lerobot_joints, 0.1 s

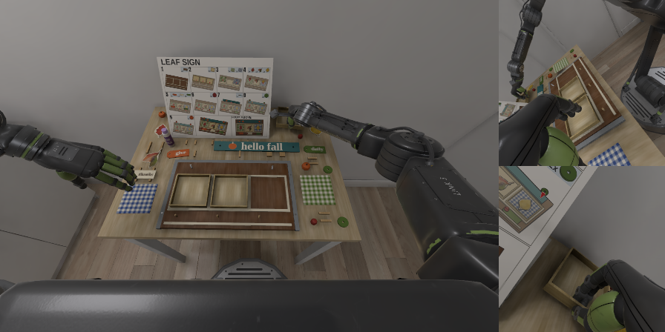R joints 69 22 -91 54 34 -41 66, 700 -177 828, 17 -1 -98, 98 -9 17, 0, tips 15 39 124, 22 53 125, 8 52 125, -10 40 60, -21 40 54. L joints 59 93 -65 111 126 -75 -79, 317 362 990, 0 0 -100, 1 100 0, 96, tips 15 12 123, 21 -106 124, 4 -106 125, -13 -107 122, -28 -104 102. Torso joints 451. Base. Head 0 56. Camera 95 2 1408, 56 0 -83, 0 -100 0
{"right_j1.pos": 68.7, "right_j2.pos": 22.2, "right_j3.pos": -90.7, "right_j4.pos": 54.2, "right_j5.pos": 34.1, "right_j6.pos": -40.6, "right_j7.pos": 66.2, "right_grip.pos": 0, "right_thumb_x.pos": 15.4, "right_thumb_y.pos": 38.9, "right_thumb_z.pos": 123.6, "right_index_x.pos": 22.5, "right_index_y.pos": 52.6, "right_index_z.pos": 124.7, "right_middle_x.pos": 7.8, "right_middle_y.pos": 51.8, "right_middle_z.pos": 124.7, "right_ring_x.pos": -9.7, "right_ring_y.pos": 40.0, "right_ring_z.pos": 59.5, "right_little_x.pos": -21.2, "right_little_y.pos": 39.7, "right_little_z.pos": 54.4, "left_j1.pos": 59.4, "left_j2.pos": 92.6, "left_j3.pos": -64.9, "left_j4.pos": 110.6, "left_j5.pos": 125.7, "left_j6.pos": -74.8, "left_j7.pos": -79.2, "left_grip.pos": 100, "left_thumb_x.pos": 15.1, "left_thumb_y.pos": 12.0, "left_thumb_z.pos": 123.1, "left_index_x.pos": 21.1, "left_index_y.pos": -105.7, "left_index_z.pos": 124.2, "left_middle_x.pos": 4.0, "left_middle_y.pos": -106.2, "left_middle_z.pos": 125.3, "left_ring_x.pos": -12.5, "left_ring_y.pos": -106.9, "left_ring_z.pos": 121.5, "left_little_x.pos": -28.1, "left_little_y.pos": -104.4, "left_little_z.pos": 102.2, "t1.pos": 451.4, "forward.pos": 0.0, "left.pos": 0.0, "turn_left.pos": 0.0, "pan.pos": 0.0, "tilt.pos": 55.9}

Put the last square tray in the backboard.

{"right_j1.pos": 72.2, "right_j2.pos": 24.6, "right_j3.pos": -92.3, "right_j4.pos": 59.5, "right_j5.pos": 36.5, "right_j6.pos": -43.9, "right_j7.pos": 66.7, "right_grip.pos": 0, "right_thumb_x.pos": 17.9, "right_thumb_y.pos": 63.4, "right_thumb_z.pos": 112.7, "right_index_x.pos": 20.3, "right_index_y.pos": 40.8, "right_index_z.pos": 119.5, "right_middle_x.pos": 5.0, "right_middle_y.pos": 39.4, "right_middle_z.pos": 117.7, "right_ring_x.pos": -9.8, "right_ring_y.pos": 40.1, "right_ring_z.pos": 58.3, "right_little_x.pos": -21.2, "right_little_y.pos": 40.7, "right_little_z.pos": 52.4, "left_j1.pos": 59.5, "left_j2.pos": 92.7, "left_j3.pos": -64.8, "left_j4.pos": 110.6, "left_j5.pos": 125.8, "left_j6.pos": -74.9, "left_j7.pos": -79.2, "left_grip.pos": 100, "left_thumb_x.pos": 15.0, "left_thumb_y.pos": 12.0, "left_thumb_z.pos": 123.1, "left_index_x.pos": 21.1, "left_index_y.pos": -105.6, "left_index_z.pos": 124.2, "left_middle_x.pos": 4.0, "left_middle_y.pos": -106.2, "left_middle_z.pos": 125.3, "left_ring_x.pos": -12.6, "left_ring_y.pos": -106.9, "left_ring_z.pos": 121.5, "left_little_x.pos": -28.2, "left_little_y.pos": -104.4, "left_little_z.pos": 102.2, "t1.pos": 450.7, "forward.pos": -0.1, "left.pos": -0.1, "turn_left.pos": 0.0, "pan.pos": 0.1, "tilt.pos": 56.0}
